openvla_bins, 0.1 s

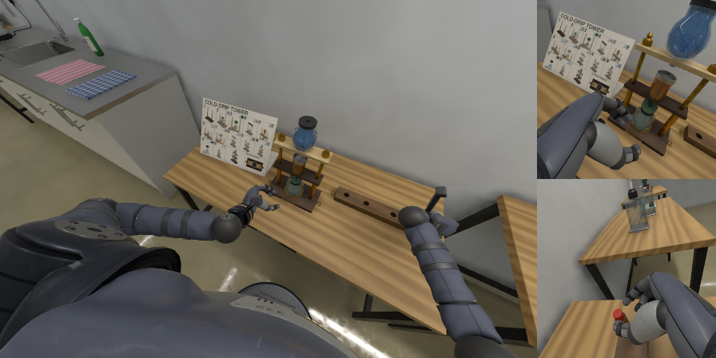R 612 131 656, 49 -12 86, 78 50 -37, 15, tips 15 25 125, 15 68 126, 6 43 74, -10 40 66, -21 39 59. L 18 71 622, 73 20 65, 30 76 -57, 37, tips 15 -21 124, 24 -73 126, 6 -73 125, -10 -40 66, -22 -39 59. Base. Camera 1453, 0 -60 -80

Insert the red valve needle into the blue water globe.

130 128 131 128 128 128 21 128 130 128 128 125 128 128 128 128 128 128 128 128 128 128 128 128 128 128 128 128 100 128 128 128 128 128 128 128 128 128 128 128 128 128 128 128 128 128 128
